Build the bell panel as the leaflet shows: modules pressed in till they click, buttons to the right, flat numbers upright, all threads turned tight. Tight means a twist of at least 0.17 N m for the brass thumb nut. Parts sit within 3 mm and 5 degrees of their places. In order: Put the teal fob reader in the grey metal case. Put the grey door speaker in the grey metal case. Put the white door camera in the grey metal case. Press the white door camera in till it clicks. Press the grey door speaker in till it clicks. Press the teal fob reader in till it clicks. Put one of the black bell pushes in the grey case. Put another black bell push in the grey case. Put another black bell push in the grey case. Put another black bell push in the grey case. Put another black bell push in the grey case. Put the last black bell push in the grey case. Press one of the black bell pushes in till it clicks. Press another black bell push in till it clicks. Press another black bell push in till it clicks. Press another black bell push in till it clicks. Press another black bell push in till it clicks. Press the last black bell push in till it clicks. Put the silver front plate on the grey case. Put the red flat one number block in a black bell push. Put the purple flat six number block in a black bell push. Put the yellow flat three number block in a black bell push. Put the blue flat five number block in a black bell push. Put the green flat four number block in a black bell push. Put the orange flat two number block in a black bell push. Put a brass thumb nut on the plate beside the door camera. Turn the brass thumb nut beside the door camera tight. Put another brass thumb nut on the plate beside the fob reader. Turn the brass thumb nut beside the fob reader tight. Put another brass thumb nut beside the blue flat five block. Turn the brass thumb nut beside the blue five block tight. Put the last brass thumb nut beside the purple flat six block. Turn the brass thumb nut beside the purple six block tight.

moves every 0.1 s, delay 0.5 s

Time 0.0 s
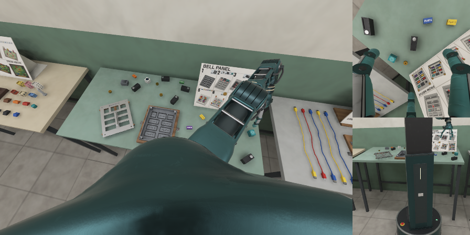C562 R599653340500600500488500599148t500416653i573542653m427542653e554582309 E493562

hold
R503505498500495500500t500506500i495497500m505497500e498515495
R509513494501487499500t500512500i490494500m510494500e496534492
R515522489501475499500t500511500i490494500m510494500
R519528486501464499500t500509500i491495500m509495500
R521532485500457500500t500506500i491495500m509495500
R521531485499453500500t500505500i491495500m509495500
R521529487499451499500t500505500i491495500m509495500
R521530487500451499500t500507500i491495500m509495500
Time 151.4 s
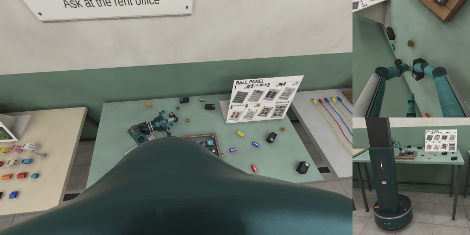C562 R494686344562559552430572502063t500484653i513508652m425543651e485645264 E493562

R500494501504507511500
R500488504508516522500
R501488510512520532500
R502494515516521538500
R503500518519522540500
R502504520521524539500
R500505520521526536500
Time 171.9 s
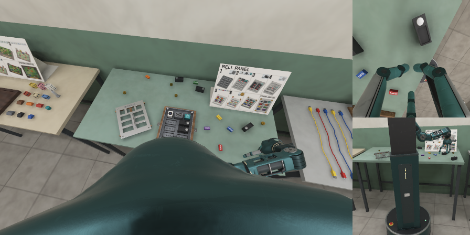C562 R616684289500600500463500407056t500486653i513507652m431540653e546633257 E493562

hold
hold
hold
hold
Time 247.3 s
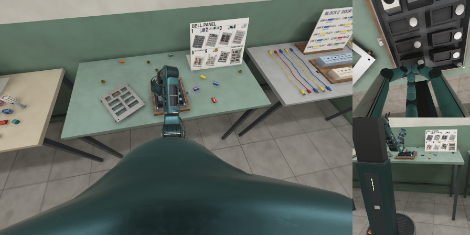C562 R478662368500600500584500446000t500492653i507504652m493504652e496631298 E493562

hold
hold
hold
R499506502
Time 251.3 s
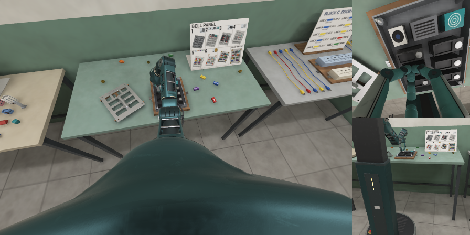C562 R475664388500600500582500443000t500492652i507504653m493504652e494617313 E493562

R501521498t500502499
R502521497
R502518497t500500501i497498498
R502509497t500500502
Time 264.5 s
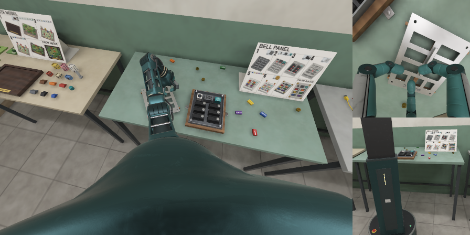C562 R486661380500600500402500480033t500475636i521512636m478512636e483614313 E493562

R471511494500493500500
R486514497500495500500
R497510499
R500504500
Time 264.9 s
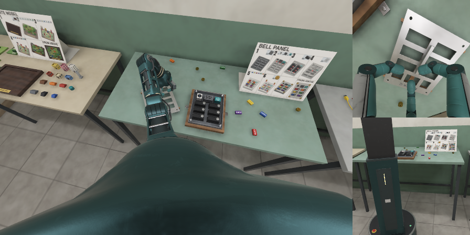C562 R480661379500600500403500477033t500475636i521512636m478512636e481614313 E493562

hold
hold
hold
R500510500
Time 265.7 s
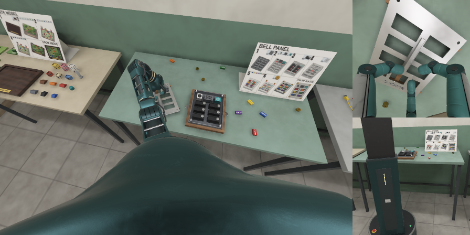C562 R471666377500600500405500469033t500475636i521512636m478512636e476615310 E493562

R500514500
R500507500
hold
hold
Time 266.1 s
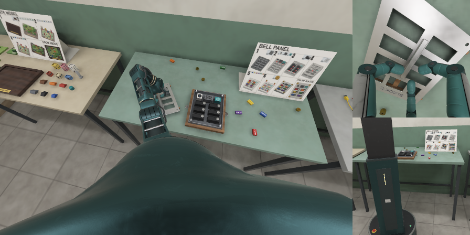C562 R470674377500600500405500469033t500475636i521512636m478512636e476616310 E493562

hold
hold
Rt500505500i496498500m504498500
hold
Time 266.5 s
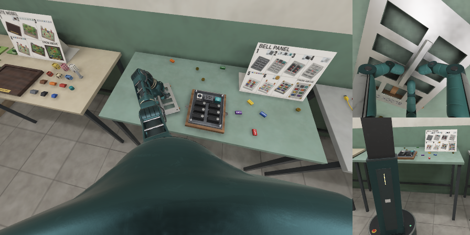C562 R470679377500600500405500469033t500475636i521512636m478512636e476616310 E493562

Rt500504500i496498500m504497500
Rt500503500i496498500m504497500
Rt500498500i496498500m504497500
Ri496498501m505497500
Ri496498500m505497499
R501500500i496498500m505497499
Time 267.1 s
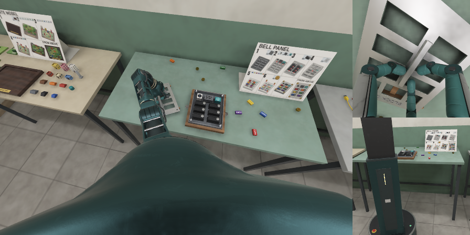C562 R470679377500600500405500469026t500479636i518511636m481511636e476616310 E493562

Ri496497500m506497499
Ri496498500m502499499
Ri496497500
Ri496497500
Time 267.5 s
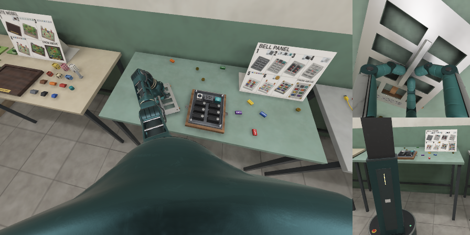C562 R470679377500600500405500469021t500477636i514508637m485509638e476616310 E493562

Ri496497500
Rt500505498i496498497m506497496
Rt500513494i489493489m515491488
Rt500519488i482490480m523487478
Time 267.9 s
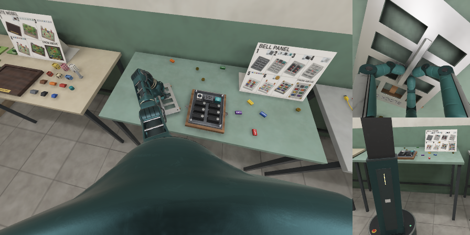C562 R470679377500600500405500469016t500477637i510505637m487508638e476616310 E493562

Rt500521486i481489479m525486475
Ri482490480
Ri483490481
Ri483490482
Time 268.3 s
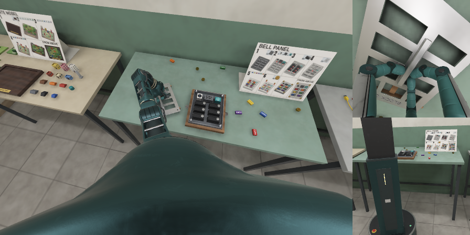C562 R471679377500600500405500469012t500478636i505503635m487507637e476616310 E493562

hold
R500496500
R500488500
R500475501
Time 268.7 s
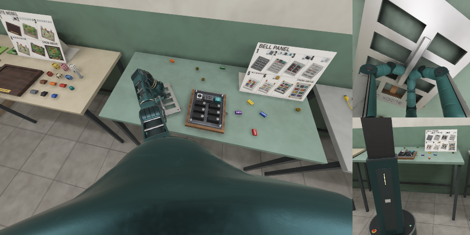C562 R471679377500600500405500469010t500478636i503502634m489507637e476616310 E493562

R500462500
R508458498500501500500t500521484i484491483m523486474
R522463495500505500500
R536474492499508500500m523485474
R544484491499509500500i485491484m522485474
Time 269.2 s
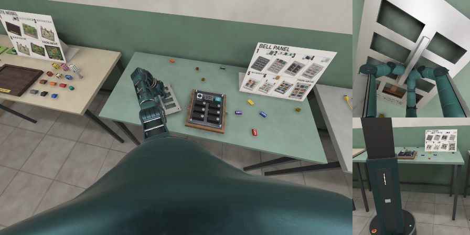C562 R471677377500600500405500469009t500477637i503501634m489506638e476616309 E493562

R548492491500510500500i485491484m522485474
R548496490500510500500i485491484m522485473
R548497489500509500500i485490484m522485473
R548498489500508500500i485490484m522485473
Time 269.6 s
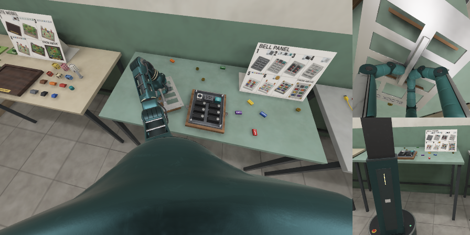C562 R476661376500600501404500473009t500477637i503501634m489506638e478617310 E493562

R548499489500509499500t500522484i486490485m522485473
R548500489499509499500i486490485m522485473
R548500489500510500500i486490485m522484473
R548500489500510500500i486490486m522484473
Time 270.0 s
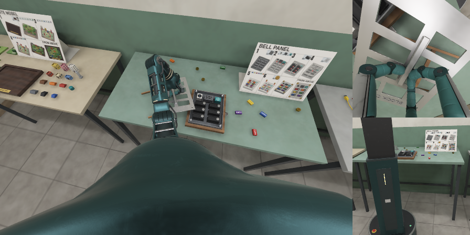C562 R496658372500600500401500487009t500477637i503501634m489506638e487621308 E493562

R548500488500511499500i486490486m522484473
R547501488500511499500i486490486m522484473
R545506489500510499500i486490486m522484473
R541510490499509499500i487490486m522484472
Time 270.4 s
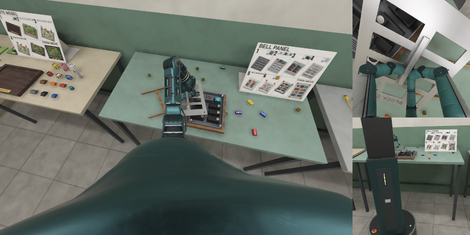C562 R516658368500600500400500499009t500477637i503501634m489506638e497624306 E493562

R531513493499507499500t500522483i487490486m522484472
R517514496500504500500i487490487m522484473
R506512498i487490487m522484472
Ri487491487m522483472
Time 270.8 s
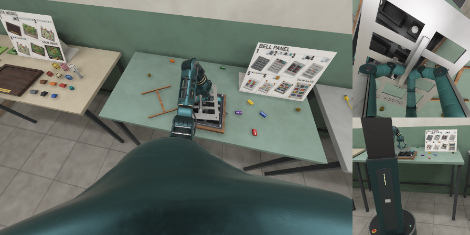C562 R536659363500600500401500515009t500477637i502501634m489506638e507625305 E493562

Ri487491487m522483472
Ri488491488m522483472
Ri488491488m522483472
Ri488491489m522483472
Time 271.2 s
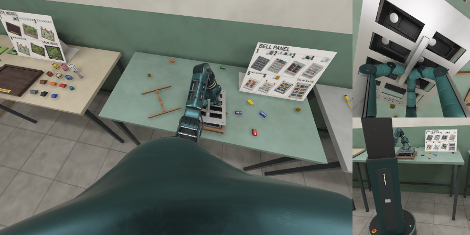C562 R546665360499600500403499523009t500477637i502501634m489506638e513625303 E493562

Ri488491489m522483472
Rt500522482i487490487m520489479
Ri487489487
R500499500t500522483i487489487
Ri487489487
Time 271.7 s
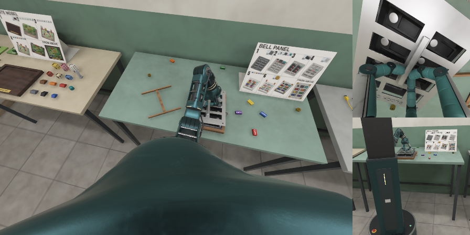C562 R547666360500600500403500523009t500477637i503501634m489506638e513626303 E493562

R500501500500501501500i487489486
R500504500501502505500i487489486
R500507500501502506500i487489486
R500507500t500522482i487489486
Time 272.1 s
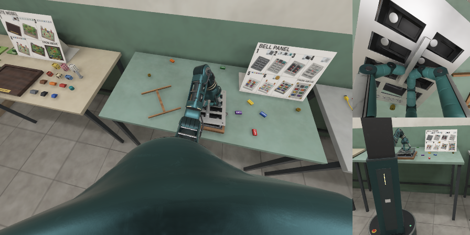C562 R547666360500600500403500523006t500478636i503502635m493504635e513626303 E493562

R500506500i487489486
R500506499i487489487
R500506499i487489487
R500505499i487489487
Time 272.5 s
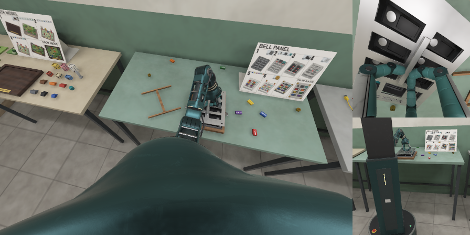C562 R547667360495600501403495525006t500478637i503502635m493504635e514625303 E493562

R500503500i487489487
Ri488488487
Ri488488487
Ri488488487
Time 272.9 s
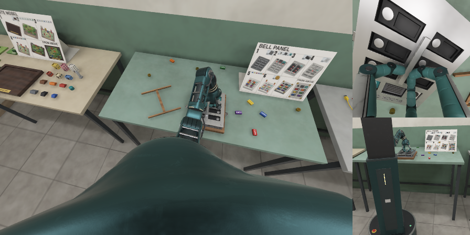C562 R547671360494600501403494525006t500478637i503502635m493504635e515625302 E493562

Ri488488487
Ri488488487
Ri488488487
Ri488488487
Ri488488487
R500500500t500512492i494494494m511494490
Rt500500501i499500500m501500500
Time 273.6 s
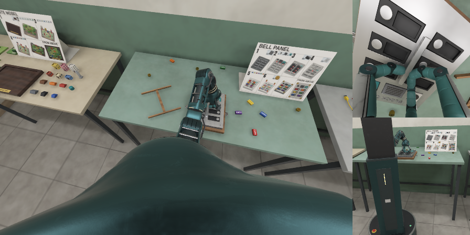C562 R547672360494600501403494525006t500478637i503502635m493504635e515626302 E493562

hold
Ri499500500
Rt500501499m501499499
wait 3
Rt500502498
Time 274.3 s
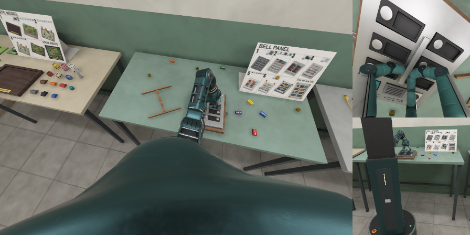C562 R547672360494600501403494525009t500477638i504503636m492505636e515626302 E493562

hold
hold
Rt500503498m501500499
Ri499500499
hold
hold
Rt500503498
hold
Rt500503497
Rt500504497
Rt500504497
hold
hold
Rt500504497
Ri498499499
hold
Rt500504497i497498498
hold
hold
Ri496498498
Ri496498497
hold
Ri495497497
hold
hold
Ri495497496
hold
Ri494497496
Ri494497495
hold
hold
hold
Rt500504497i494496495
Ri493496494
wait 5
Rt500507494i490494494m505497500
Rt500505496i493496494m499500500
Rt500502502i497498494m496502500
Ri500500495
Rt500503501
Ri500500497
hold
Rt500502499i499499499m501500500
hold
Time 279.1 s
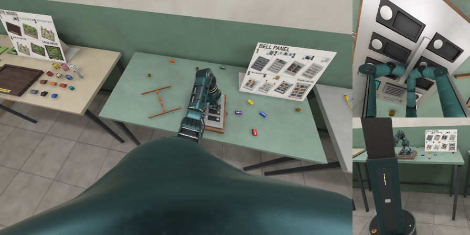C562 R547672360494600501403494525009t500478635i504502636m491505635e515626302 E493562

Ri499499500
hold
Rt500501500i499499501
hold
Ri499500501
Rt500501500i500500501
hold
Rt500500499
Ri501500501
Rt500500499
Rt500500501
hold
Rt500501500
Ri501501500
Rm501500501
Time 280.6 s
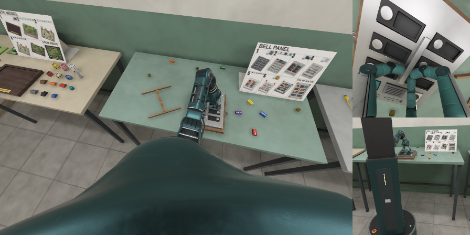C562 R547672360494600501403494525012t500477637i506504636m489506635e515626302 E493562

hold
hold
Rt500500499
Rt500500499
Rt500500499
Rt500501500
hold
hold
hold
Rm499500500
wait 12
Rt500499500m499501501
Rt500499500
Rt500500501
Rt500500503
Rt500500505
hold
Rt500499502
Rt500498502m500500499
R499501500t500498500m501500499
Rt500500499
Rt500500498
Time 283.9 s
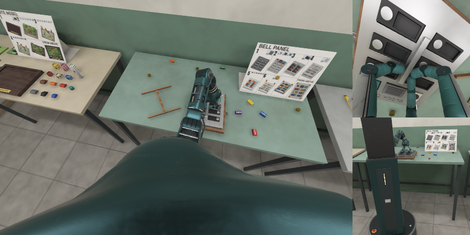C562 R547672361494600501403494525013t500477640i507504636m489506635e515626303 E493562

Rt500500498
Rt500500498
hold
hold
hold
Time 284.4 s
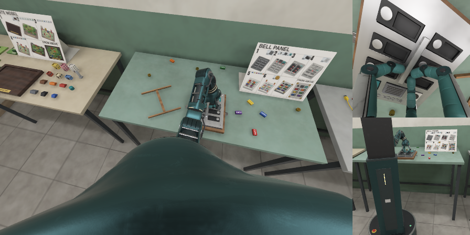C562 R547672360494600501403494525013t500476640i507504636m489506635e515626302 E493562

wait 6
R500496500
R500492500t500501499
R500489500
R500488500t500497504i502501500m498501501
R500484500t500493504i507504500m492504501
R500481500t500492502i512507501m489506502
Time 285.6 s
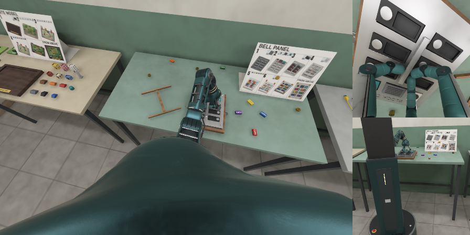C562 R547672360494600501403494525013t500476638i507504636m489506635e515626302 E493562

R500487500t500494499i513507501m491505501
Rt500498497
Rt500501496
Rt500502497
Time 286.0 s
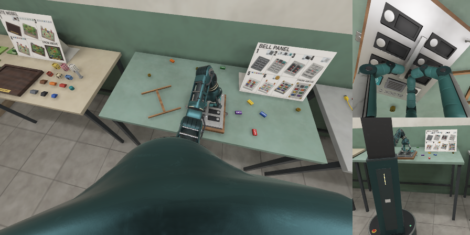C562 R547667360494600501403494525016t500474640i508505636m488507635e515625303 E493562

Rt500503499
Rt500504500
Rt500504500
Rt500504500
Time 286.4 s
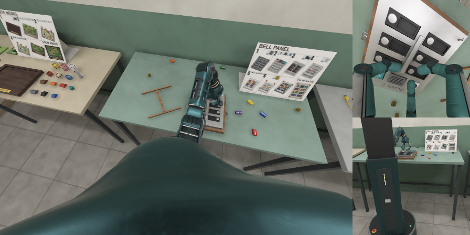C562 R547663360494600501403494525037t500468638i521512636m479512636e515624304 E493562

Rt500502500
Rt500494506i506504506m494503506
Rt500478514i522512515m478512515
Rt500459516i535520516m465520516
Rt500452509i539523509m461523509
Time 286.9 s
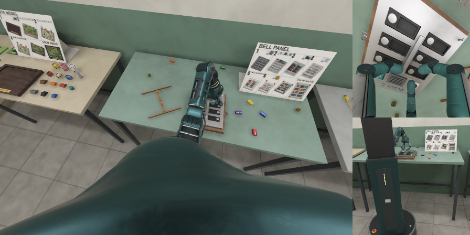C562 R547663360494600501403494525035t500473636i522513637m478513636e515624304 E493562

Rt500466502
Rt500482498i518510498m482510498
hold
hold
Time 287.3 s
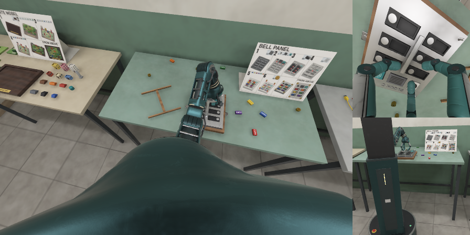C562 R547663360494600501403494525064t500460648i535520648m465520648e515624304 E493562

hold
hold
R505494498501504498500t500507500i497498500m503498500
R514489495502510496500t500513500i492495500m508495500
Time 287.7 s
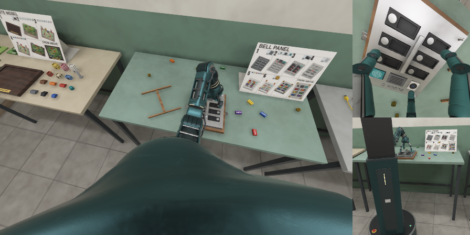C562 R547663360494600501403494525147t500417653i570541653m430541653e515624304 E493562

R530493493505519495500t500512500i490494500m511494500
R544500492508526495500t500508500i490494500m510494500
R552503495512532496500t500505500i490494500m510494500
R553500501516535498500t500504500i490494500m510494500
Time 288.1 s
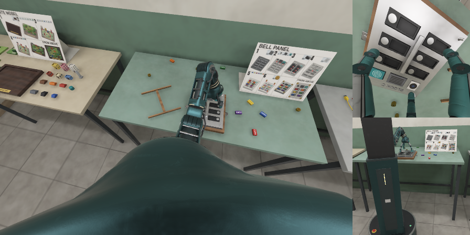C562 R547663360494600501404494526148t500416652i573542652m427542652e515624304 E493562

R550496506519536499500t500505500i490494500m510494500
R547492508521537500500t500506500i490494500m510494500
R544489510523537501500t500508500i490494500m510494500
R541486511524537503500t500508500i490494500m510494500
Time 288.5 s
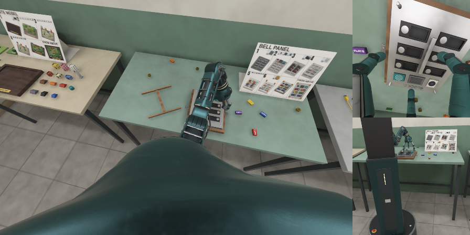C562 R561661358503599510415497553123t500431653i561535653m440535653e520623303 E493562

R537485511524538506500t500508500i490494500m510494500
R533485509524539509500t500508500i490494500m510494500
R529487505523540511500t500509500i489494500m510494500
R525490500521541514500t500511500i495497500m505497500
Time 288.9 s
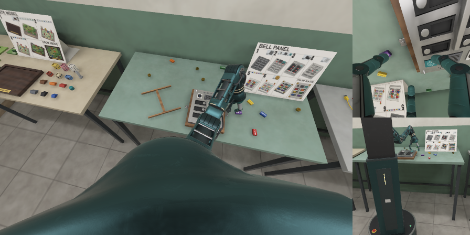C562 R582659361514593533453477585099t500437653i548528653m452528652e531619303 E493562

R520494495518541517500t500512500i495497500m505497500
R516499490516541520500t500512500i497498500
R512504485512541522500t500503499i494497499m505497499
R509509481509541524500t500513496i481489493m519489493
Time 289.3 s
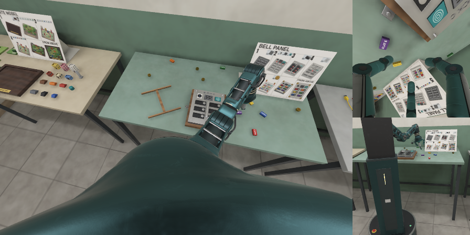C562 R597652366530581551505446584074t500448653i536521653m464521653e540614301 E493562

R504512476505541526500t500504500i499500500m501500500
R500515471502540527500t500511498i491495497m509495497
R498515466499539526500t500498502i509505503m491505503
R498516461496538526500
